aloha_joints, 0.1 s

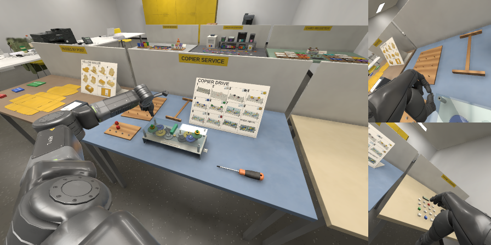R joints -31 63 45 131 57 -52 22, 406 -411 223, 42 2 -91, 91 5 42, 96, tips 15 -12 123, 21 106 124, 4 106 125, -13 107 122, -28 104 102. L joints 49 77 -49 87 45 -70 71, 478 604 126, 6 1 -100, -55 -84 -4, 0, tips 18 -35 106, 19 -53 108, 6 -44 65, -10 -42 58, -22 -41 53. Torso joints 296. Base. Head 37 38. Camera 78 52 597, 61 47 -64, 60 -80 -2
[0.857, 1.347, -0.849, 1.523, 0.791, -1.230, 1.246, 0.00, 0.018, -0.035, 0.106, 0.019, -0.053, 0.108, 0.006, -0.044, 0.065, -0.010, -0.042, 0.058, -0.022, -0.041, 0.053, -0.539, 1.098, 0.779, 2.287, 0.990, -0.907, 0.389, 1.00, 0.015, -0.012, 0.123, 0.021, 0.106, 0.124, 0.004, 0.106, 0.125, -0.013, 0.107, 0.122, -0.028, 0.104, 0.102, 0.296, 0.000, 0.000, 0.000, 0.645, 0.662]

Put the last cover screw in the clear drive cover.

[0.863, 1.333, -0.861, 1.520, 0.781, -1.231, 1.257, 0.00, 0.018, -0.038, 0.105, 0.020, -0.049, 0.105, 0.006, -0.044, 0.065, -0.011, -0.042, 0.058, -0.021, -0.040, 0.054, -0.540, 1.097, 0.779, 2.286, 0.990, -0.907, 0.389, 1.00, 0.015, -0.012, 0.123, 0.021, 0.106, 0.124, 0.004, 0.106, 0.125, -0.013, 0.107, 0.122, -0.028, 0.104, 0.102, 0.296, 0.000, 0.000, 0.000, 0.645, 0.662]
